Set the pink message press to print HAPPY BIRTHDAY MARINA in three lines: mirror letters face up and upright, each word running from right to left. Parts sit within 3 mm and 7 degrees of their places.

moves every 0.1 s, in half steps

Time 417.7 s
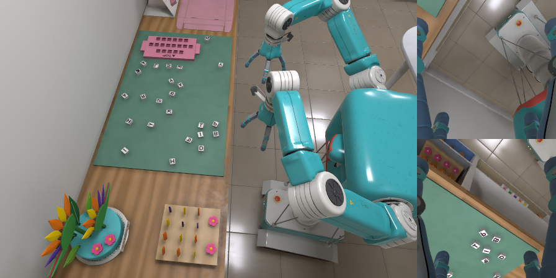C559 R561683442500600499480500402126t500427623i572500623m500572623r428500623e619642481 L551679366500600499520501598126t500573623i573500623m500427623r427500623e563637296

R502498500 L502498500
Ri502500499r498500499
Ri509500496r491500496
R502496500i512500494r488500494
Ri519500488r481500488 L502496500
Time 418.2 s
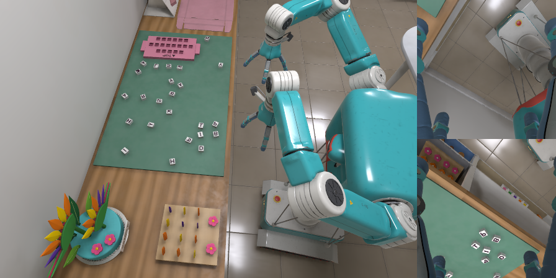C559 R561683442501600499480500402126t500427623i581500619m500572623r419500619e619642481 L551679366500600499520501598126t500573623i573500623m500427623r427500623e563637296

Ri515500490r485500490
Ri511500492r489500492
Ri506500495r494500495
hold
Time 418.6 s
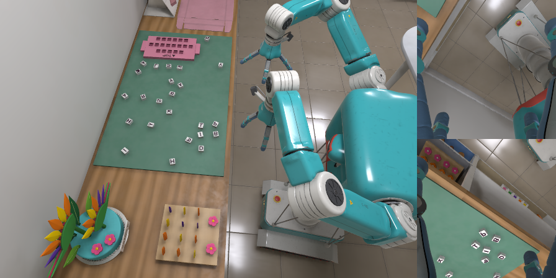C559 R561683442501600499480500402126t500427623i595500610m500572623r405500610e619642481 L551679366500600499520501598126t500573623i573500623m500427623r427500623e563637296

Rt500501500m500499500
R510496491t500509500m500491500
R522492479500500502500t500512500m500488500
R540486460t500511500m500489500
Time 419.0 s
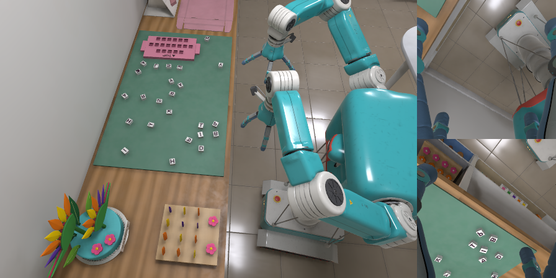C559 R564682439500600500480500402112t500437624i596500609m500562624r404500609e620641481 L551679366500600499520501598126t500573623i573500623m500427623r427500623e563637296

R556482442t500508499m500490499
R568480429t500506500m500490500
R573478424t500505500m500489500
R571478426t500506500m500488500
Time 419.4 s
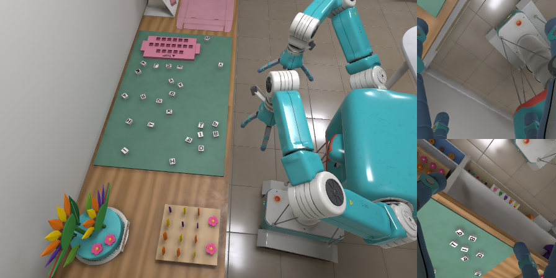C559 R578678423499600500480500402092t500445623i596500609m500550623r404500609e622637479 L551679366500600499520501598126t500573623i573500623m500427623r427500623e563637296

R564480432t500507500m500489500
R551484445t500508500m500489500
R538488460t500508500m500488500
R524492478t500507500m500488500
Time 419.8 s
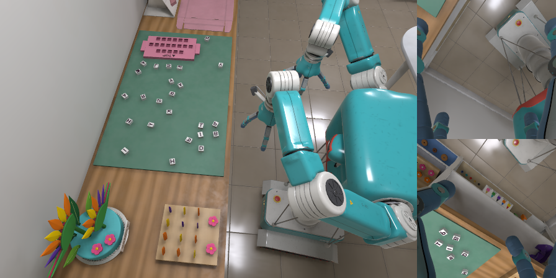C559 R587676413499600500480500402069t500455623i596500609m500537624r404500609e622632475 L551679366500600499520501598126t500573623i573500623m500427623r427500623e563637296

Rt500507500m500487500
Rt500511500m500489500
Rt500512500m500494500
Rt500512500m500496500
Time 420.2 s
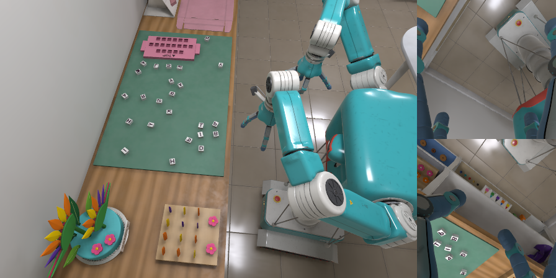C559 R588675412500600500480499402046t500467623i596500609m500526624r404500609e622632475 L551679366500600499520501598126t500573623i573500623m500427623r427500623e563637296

Rt500502500m500496499
R502496500t500509497i498500502m500484494r502500502
R502494500t500505500i501500500m500499500r499500500
Rt500509497i499500501m500491496r501500501
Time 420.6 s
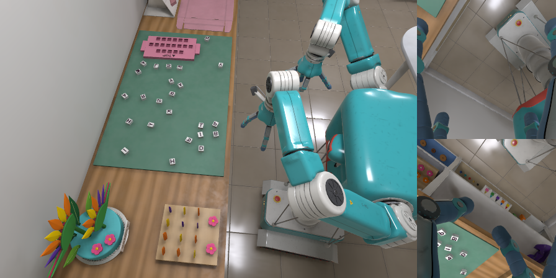C559 R588675412500600499480499402030t500475622i596500609m500518621r404500609e622632475 L551679366500600499520501598126t500573623i573500623m500427623r427500623e563637296

Rt500516493i497500503m500482490r503500503
Rt500500501i501500499m500506502r499500499
hold
Ri502500498
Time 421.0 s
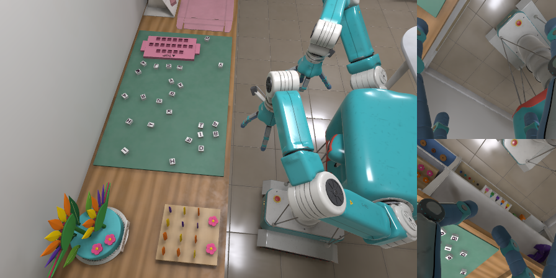C559 R588675412500600499480499402028t500478622i596500609m500520622r404500609e622631475 L551679366500600499520501598126t500573623i573500623m500427623r427500623e563637296

Ri501500499r499500499 B501500504
B502500509
Rt500499500 B503500517
B504501525
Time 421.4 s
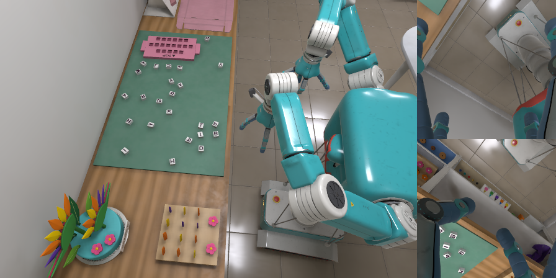C559 R585675411500600499483499401034t500476623i596500609m500524623r404500609e619631474 L550679363500600499517501599126t500573623i573500623m500427623r427500623e563637294

R503496497 B505501531
L501498498 B506503535
B507504539
B508505544
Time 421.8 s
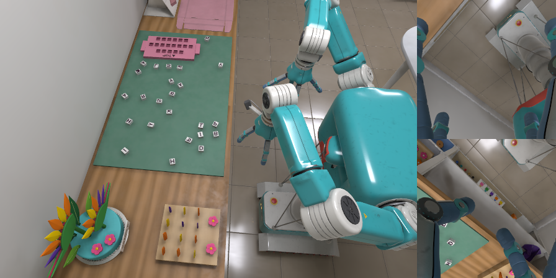C559 R576675404500600499495499400035t500476623i596500609m500524623r404500609e603631471 L547679352500600499505501600126t500573623i573500623m500427623r427500623e568637286

B509507547
B510508550
B511510552
R500498498 L500498498 B512512555
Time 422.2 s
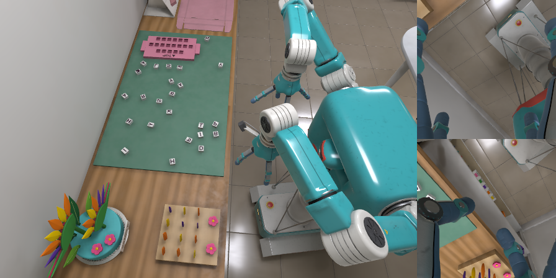C559 R564675391500600499514499401035t500476623i596500609m500524623r404500609e579631463 L545679335500600499486501599126t500573623i573500623m500427623r427500623e577637274

B513514558
B514517559
B515519558
B516522557
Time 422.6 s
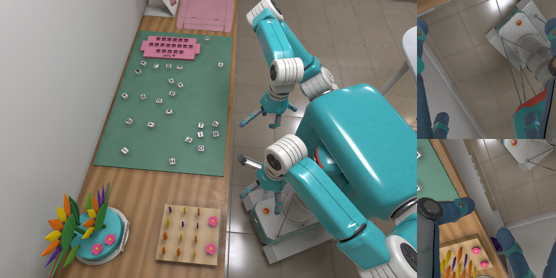C559 R552675371500600499536499407035t500476623i596500609m500524623r404500609e550631445 L546679312500600499464501593126t500573623i573500623m500427623r427500623e592637261

B518524559
B519526561
R500500498 B520528564
B520530564
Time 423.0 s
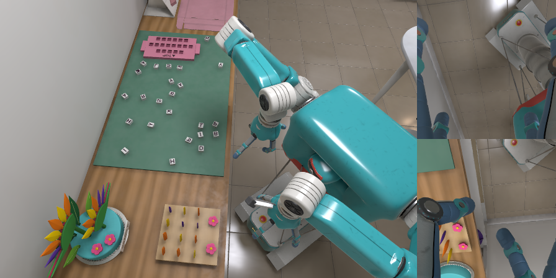C559 R543675348500600499558499419035t500476623i596500609m500524623r404500609e523631419 L551679289501600499442501582126t500573623i573500623m500427623r427500623e608637251

B519533563
B519535563
B519537562
B518540561
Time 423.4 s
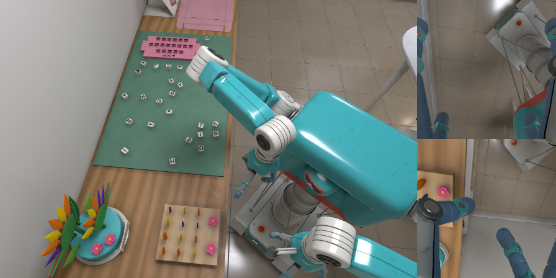C559 R539675322500600499576499435035t500476623i596500609m500524623r404500609e503631386 L562679267501600499424501565126t500573623i573500623m500427623r427500623e626637244

B517542560
L502498500 B516544556
B516547553
B515549551
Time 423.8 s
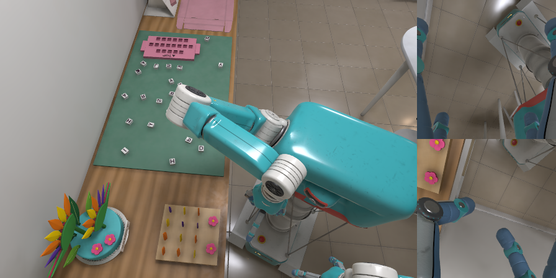C559 R541675298500600499589499454035t500476623i596500609m500524623r404500609e491631351 L576679250501600500411501546126t500573623i573500623m500427623r427500623e644637242

B514551548
B512553543
B511556538
B510558533
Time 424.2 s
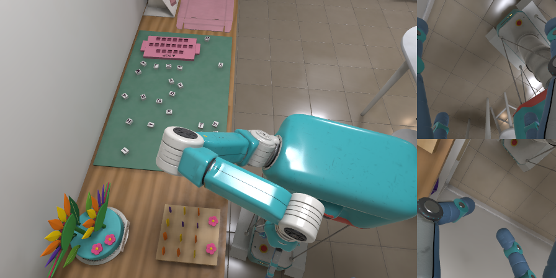C559 R546675278500600500596499472035t500476623i596500609m500524623r404500609e487631320 L590679237501600500404501528126t500573623i573500623m500427623r427500623e659637243

B509559529
B507561524
B506563518
B504564511
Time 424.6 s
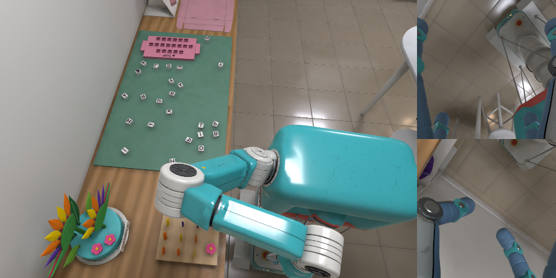C559 R552675264501600500599499485035t500476623i596500609m500524623r404500609e488631298 L600679230501600500401501515126t500573623i573500623m500427623r427500623e669637244

B502566506
R501496504 L499496504 B501567500
B499568493
B498569487
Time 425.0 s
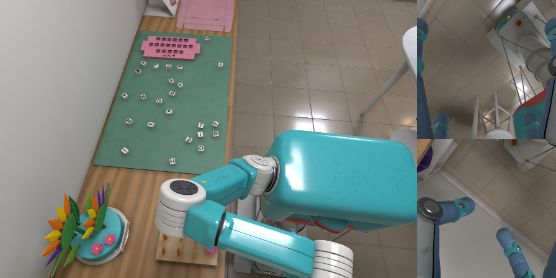C559 R553675261500600500599500486035t500476623i596500609m500524623r404500609e489631289 L601679227501600500401501514126t500573623i573500623m500427623r427500623e672637245

R497496507 B494569492
B488566510
B481565521
B473564524
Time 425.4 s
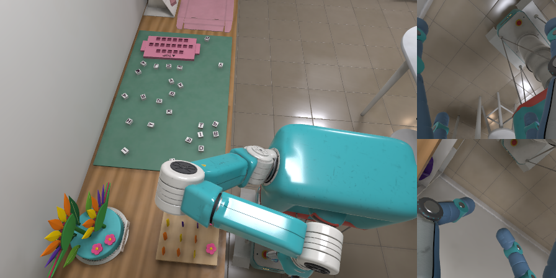C559 R552675268501600500599499483035t500476623i596500609m500524623r404500609e488631300 L599679233501600500401501517126t500573623i573500623m500427623r427500623e669637245

L501496504 B465563524
B458563524
B450562525
B443560525
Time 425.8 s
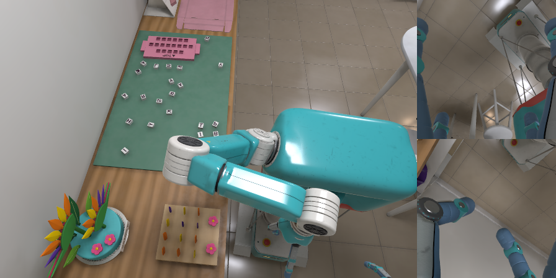C559 R555675285501600500599499483035t500476623i596500609m500524623r404500609e491631315 L602679250501600500401501517126t500573623i573500623m500427623r427500623e671637261

B437559526
B432558526
B428557527
R500498502 B426555527
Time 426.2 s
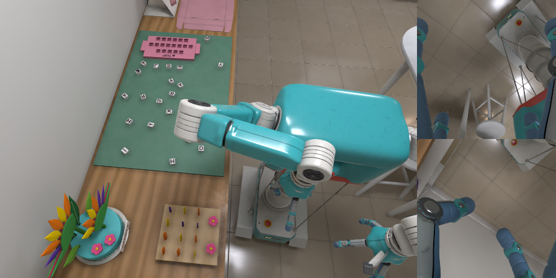C559 R559675313501600500599499483035t500476623i596500609m500524623r404500609e495631342 L607679277501600500401501517126t500573623i573500623m500427623r427500623e676637288

B425554528
B424552528
B425551528
B428550529
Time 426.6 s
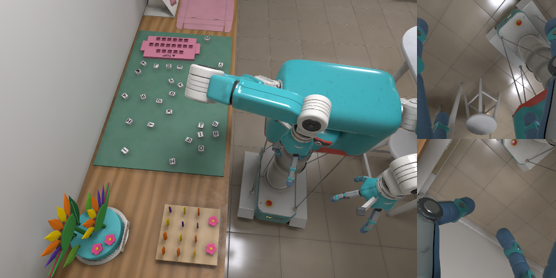C559 R565675343501600500599499483035t500476623i596500609m500524623r404500609e501631372 L612679308501600500401501517126t500573623i573500623m500427623r427500623e681637318

B431548529
B435547529
B441546529
B447545529
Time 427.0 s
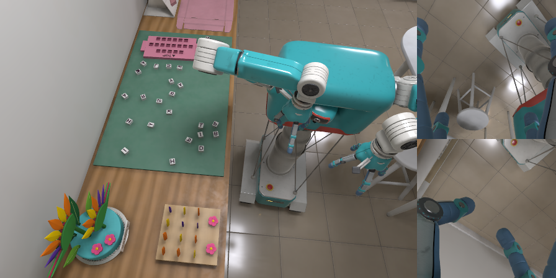C559 R569675368501600499599499483035t500476623i596500609m500524623r404500609e505631397 L617679333501600500401501517126t500573623i573500623m500427623r427500623e686637344

B454544529
B462544529
B471543529
B479543529
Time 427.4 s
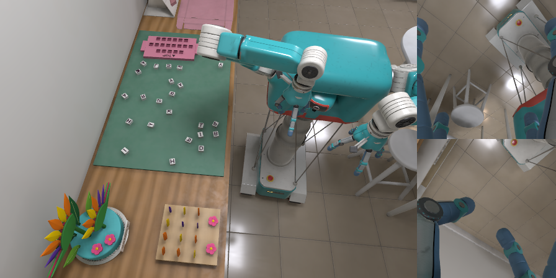C559 R571675381501600499599499483035t500476623i596500609m500524623r404500609e508631412 L619679346501600500401501517126t500573623i573500623m500427623r427500623e689637359

B488543529
hold
hold
R500498498 L498500499
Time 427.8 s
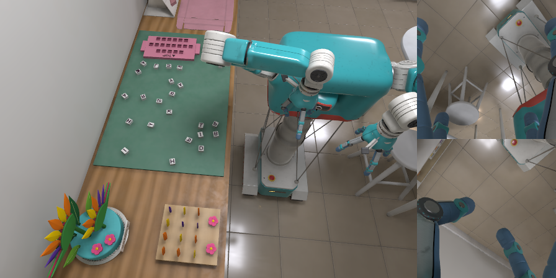C559 R576675378500600500599500489035t500476623i596500609m500524623r404500609e510631407 L626679346501600500401501511126t500573623i573500623m500427623r427500623e694637365

hold
hold
hold
hold
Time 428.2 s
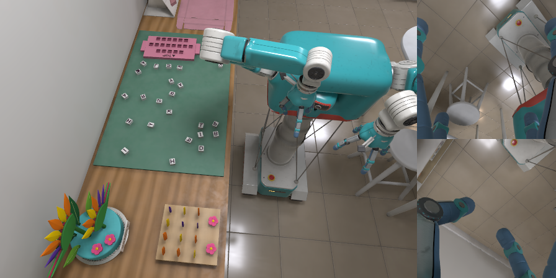C559 R575675380501600500599499488035t500476623i596500609m500524623r404500609e510631409 L624679347501600500401501512126t500573623i573500623m500427623r427500623e693637364

hold
hold
B500500500
B498500494
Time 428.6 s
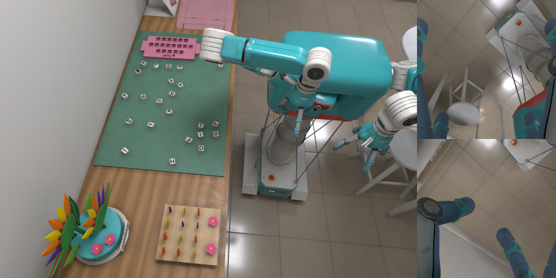C559 R574675380501600500599499488035t500476623i596500609m500524623r404500609e510631409 L623679347501600500401501513126t500573623i573500623m500427623r427500623e692637364

B493500482
B487500464
L498494509 B482499453
R499498504 B479497442
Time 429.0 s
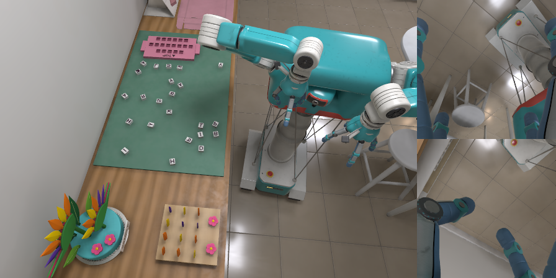C559 R570675392501600500597499477035t500476623i596500609m500524623r404500609e508631424 L615679354501600500403501523126t500573623i573500623m500427623r427500623e687637363

L500498500 B478496433
R498498500 L498498500 B479495428
B482493432
B486491440
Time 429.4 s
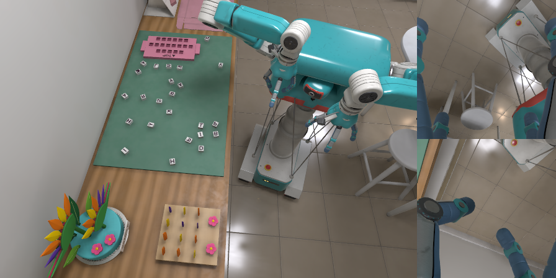C559 R564675409500600499593499463035t500476623i596500609m500524623r404500609e509631451 L603679365501600500407501537126t500573623i573500623m500427623r427500623e675637363

B491490452
L500500498 B497488468
B510487473
R501498498 B526486467
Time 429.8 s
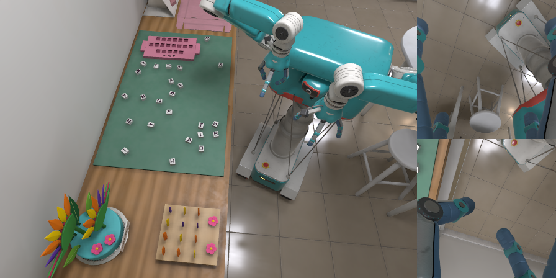C559 R559674418500600499587500452035t500476623i596500609m500524623r404500609e509631467 L591679369500600499413501549126t500573623i573500623m500427623r427500623e664637360

L493500497 B540486469
B545488472
B542488475
B530487492
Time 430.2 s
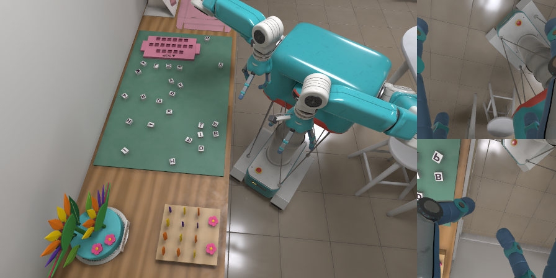C559 R544675413500600500580499440035t500476623i596500609m500524623r404500609e503631471 L569679360501600500420501560126t500573623i573500623m500427623r427500623e640637342

R501498504 L503496505
hold
hold
hold
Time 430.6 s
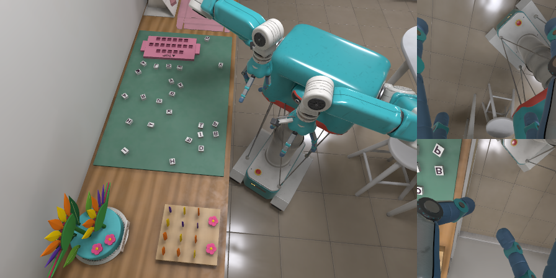C559 R544675410500600499582499443035t500476623i596500609m500524623r404500609e501631466 L572679358501600499418501558126t500573623i573500623m500427623r427500623e641637340

hold
hold
hold
R501496504 L500496502
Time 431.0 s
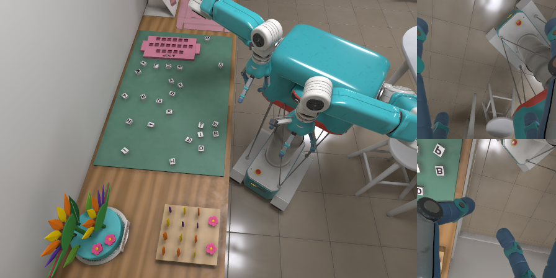C559 R544675410500600499582499442035t500476623i596500609m500524623r404500609e500631466 L572679358501600500418501558126t500573623i573500623m500427623r427500623e641637340

hold
hold
R486508493500504500500 B500500500
R467522481500510500500
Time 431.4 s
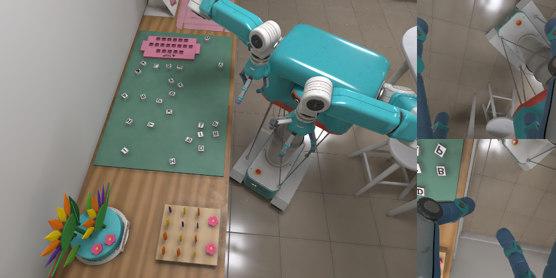C559 R542677409500600500581499441035t500476623i596500609m500524623r404500609e500632466 L572679358501600500418501558126t500573623i573500623m500427623r427500623e641637340

R444538470500518500500
R424552456500524500500
R412560449500526500500
R412562447500528500500
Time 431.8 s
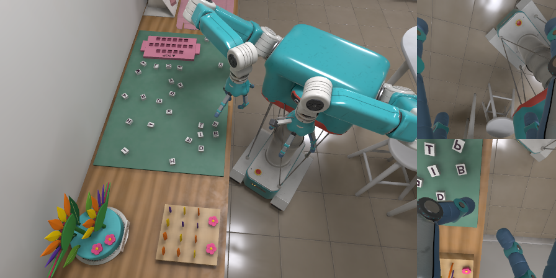C559 R525688399501600500569499427035t500476623i596500609m500524623r404500609e496639465 L572679357501600500418501558126t500573623i573500623m500427623r427500623e641637340

R410562447498528500500
R410564447499528502500
R408564448500528502500
R409562445500528500500e494532464
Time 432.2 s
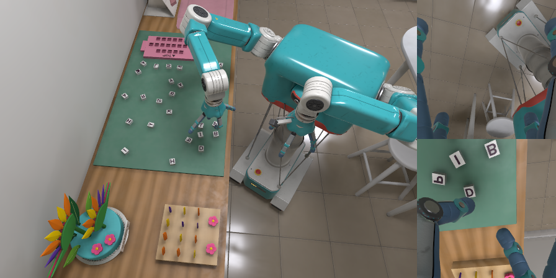C559 R508701389500600500554500416035t500476623i596500609m500524623r404500609e492647458 L572679357501600500418501558126t500573623i573500623m500427623r427500623e641637340

R409562445498528500500
R410562447499528502500
R410562447499528502500
R410560447499528502500
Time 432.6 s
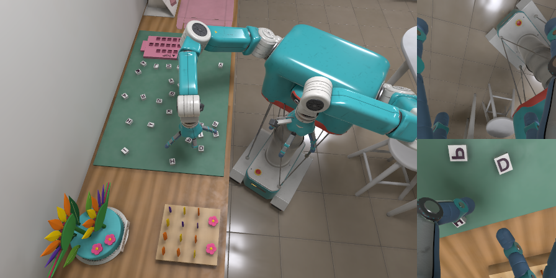C559 R485717375500600500533500405035t500476623i596500609m500524623r404500609e492655448 L572679357501600500418501558126t500573623i573500623m500427623r427500623e641637340

R416556450498526500500
R426550458498524500500
R445536468499518502500
R464522478499512502500
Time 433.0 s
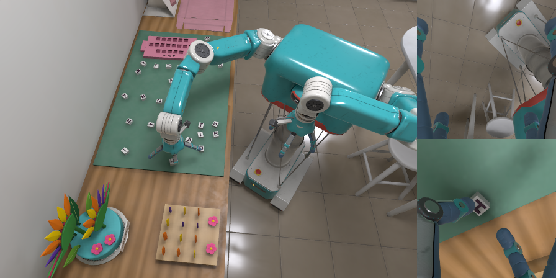C559 R471727368500600500518500402035t500476623i596500609m500524623r404500609e495666435 L572679357501600500418501558126t500573623i573500623m500427623r427500623e641637340

R483508490
R496500499
R500496502500500500500
hold
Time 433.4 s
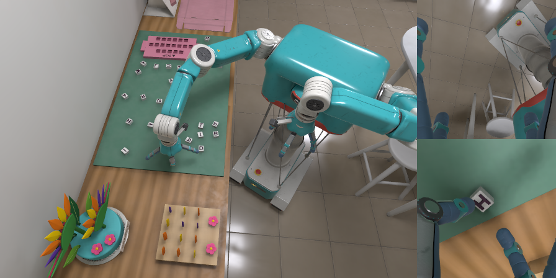C559 R469728366500600500516500401035t500476623i596500609m500524623r404500609e496668433 L572679357501600500418501558126t500573623i573500623m500427623r427500623e641637340

hold
R499506502
R495514503
R492518502
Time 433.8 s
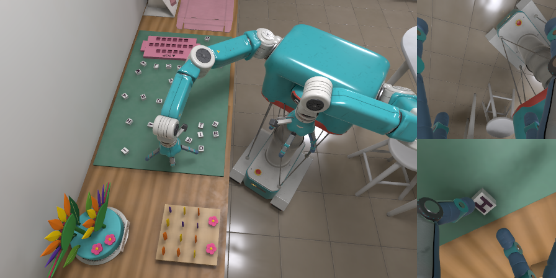C559 R468731367500600500516500401035t500476623i596500609m500524623r404500609e496669433 L572679357501600500418501558126t500573623i573500623m500427623r427500623e641637340

R494516501
R497508503
hold
hold
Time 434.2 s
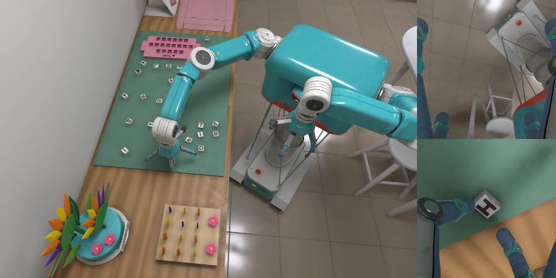C559 R467733367500600500516500401035t500476623i596500609m500524623r404500609e496671432 L572679357501600500418501558126t500573623i573500623m500427623r427500623e641637340

hold
R502514501
R500530502
R500534502
